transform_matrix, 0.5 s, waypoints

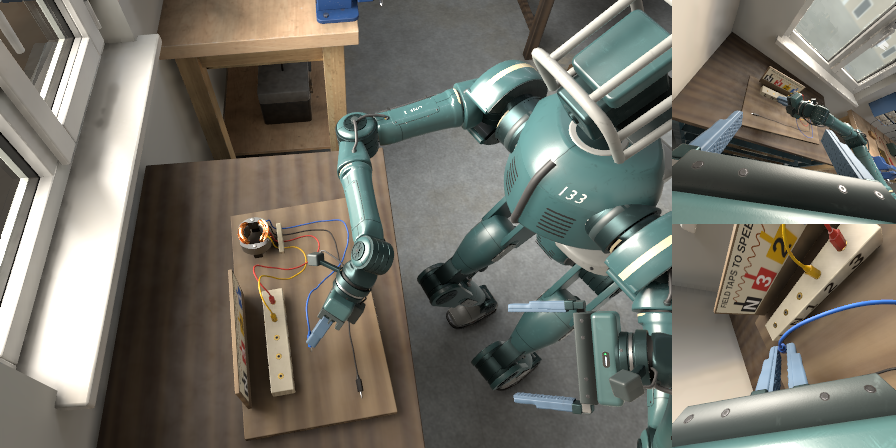R 618 2 108, 70 16 -70, -50 -58 -64, 10. L 402 249 361, 64 -59 -48, -42 -80 43, 110. Base. Camera 702 343 1062, -21 -49 -85, -88 47 -5
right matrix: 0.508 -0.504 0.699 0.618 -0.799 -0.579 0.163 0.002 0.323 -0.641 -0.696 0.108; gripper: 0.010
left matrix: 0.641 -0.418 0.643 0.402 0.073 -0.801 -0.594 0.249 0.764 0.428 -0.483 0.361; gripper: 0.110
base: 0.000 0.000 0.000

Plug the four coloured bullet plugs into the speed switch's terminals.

right matrix: 0.730 -0.363 0.578 0.662 -0.345 -0.927 -0.147 -0.047 0.590 -0.092 -0.803 0.099; gripper: 0.000
